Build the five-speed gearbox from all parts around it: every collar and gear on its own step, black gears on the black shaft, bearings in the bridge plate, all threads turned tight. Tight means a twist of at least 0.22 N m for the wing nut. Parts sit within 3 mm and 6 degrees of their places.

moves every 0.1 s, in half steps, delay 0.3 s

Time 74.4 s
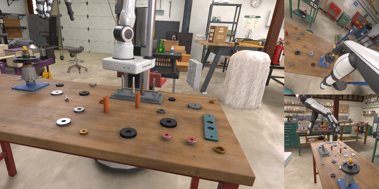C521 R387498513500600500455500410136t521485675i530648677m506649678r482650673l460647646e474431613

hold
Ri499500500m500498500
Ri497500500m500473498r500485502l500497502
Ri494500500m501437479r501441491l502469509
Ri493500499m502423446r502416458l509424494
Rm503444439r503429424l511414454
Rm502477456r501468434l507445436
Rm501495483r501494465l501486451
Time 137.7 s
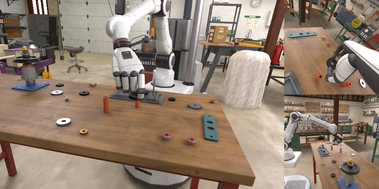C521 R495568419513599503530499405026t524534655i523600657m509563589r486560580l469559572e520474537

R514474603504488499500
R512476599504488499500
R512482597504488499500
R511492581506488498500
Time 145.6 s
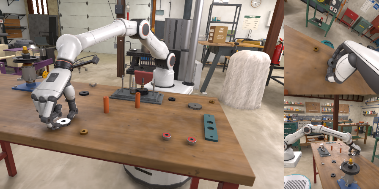C521 R433588390513599496472500404022t524536655i524599657m509562606r486557594l470555585e491508507

Rt501517494i502484493r500500496l501501496
Rm500500495r500500496l501501496
Rt502517495m500500495r500500496l501501496
Rr500500496
Rm500500496r500501496l500501497
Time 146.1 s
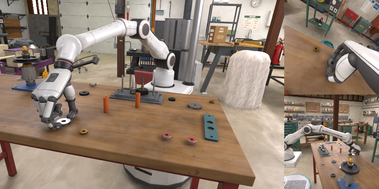C521 R433588390513599496472500404020t524537654i524596655m509561601r486557589l470556580e491508507

Ri502485495m500500496r499501496l500501497
hold
Rm500500496r499501496l500501497
R503498501
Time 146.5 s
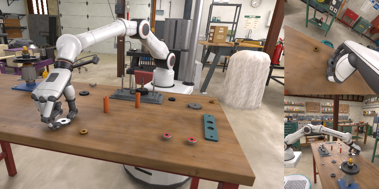C521 R433588390513599496472500404020t524537655i524597655m509561595r486557584l470557576e491508507

Rm500501497r500502498l500501498
hold
Rt501516494m500502498r500502499l500501499
hold
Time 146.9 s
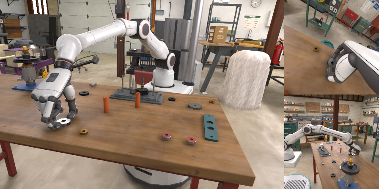C521 R433588390513599496472500404020t524538655i524597656m509561591r486558581l469559573e491508507

R501490502500498500500r499502499
R503476503500494500500
R511458515500490500500
R529442537500486500500
R544440560500482500500
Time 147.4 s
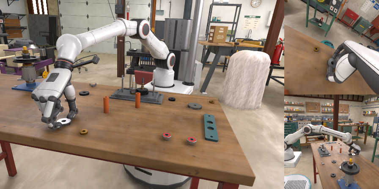C521 R433587390513599496473500404021t524538655i524596656m509564589r486561580l469560572e491508507

R555448575500482500500
R561458581500482500500
R564464583501482497500
R565468586503482497500
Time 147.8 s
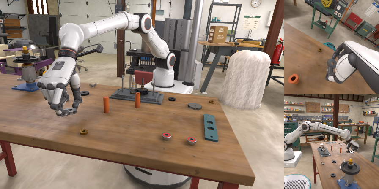C521 R440576399513599497484499401021t524537655i524596656m509564589r485561580l469560572e497494517

R565470586503482497500
R568470588504482499500
R568474588504480499500
R565476586503480497500
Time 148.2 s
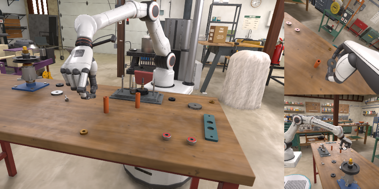C521 R455568419513599498498498400021t524537655i524596656m509564589r485561580l469560572e507480531

R566476588503482497500
R568476588503482497500
R568480588503480497500
R565484586503482497500
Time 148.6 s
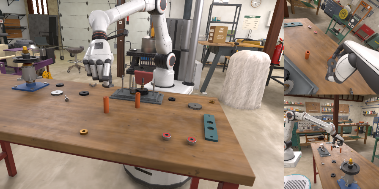C521 R468564435513599500510498401021t524537655i524596656m509564589r485561580l469560572e518472545

R565486586503482497500
R554496571505482496500
R538508549506486498500
R519512526504490499500
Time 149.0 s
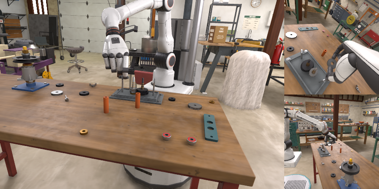C521 R482560454512599501522498403021t524537655i524596656m509564589r485561580l469560572e530468559

R508506512
hold
hold
hold
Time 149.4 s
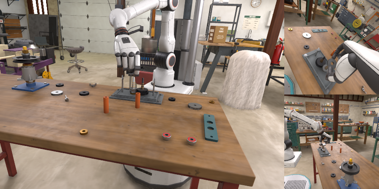C521 R489561463512599503531499405021t524537655i524596656m509564589r485561580l469560572e534468563

R500520500509500501500
R502542499516498503500
R502556499518496505500
R499552498514498506500
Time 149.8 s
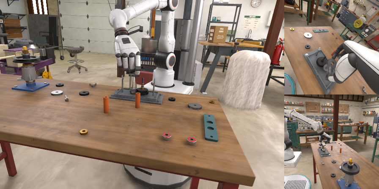C521 R489563463512599506531502405021t524537655i524596656m509564589r485561580l469560572e533468562

R501536497508500504500
R500522500503500503500t502517493
R501514502
R501512502
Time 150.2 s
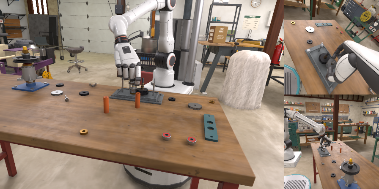C521 R489573463509598517533513406021t524537655i524596656m509564589r485561580l469560572e528468556

R501506502
R501502502
hold
hold
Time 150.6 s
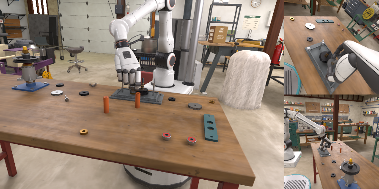C521 R489576464508598518533514407021t524537655i524596656m509564589r485561580l469560572e528468555

Rt500509497i501493498
Rt500499500i500499500
Ri500501500
Rt500498500i500502500
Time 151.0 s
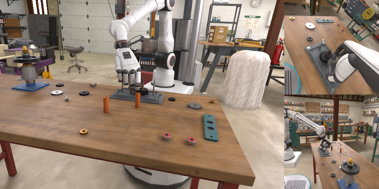C521 R489576464508598518533514407021t524537655i524596656m509564589r485561580l469560572e528468555

Rt500497500i500503500
Rt500497500i500503500
Rm500499505r500498503l501498503
Rt499498500m500499508r501496505l500498504
Rm500499508r500497509l501497508
